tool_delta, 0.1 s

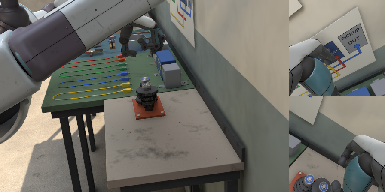R -34 366 1186, 4 100 5, 99 -5 12, 27, tips 24 25 133, 25 91 135, 9 54 92. L 37 228 1498, 0 100 0, -99 0 -16, 119, tips 21 13 152, 30 -130 154, 6 -130 154. Camera 563, -4 39 92, 100 9 0

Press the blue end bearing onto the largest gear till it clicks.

done
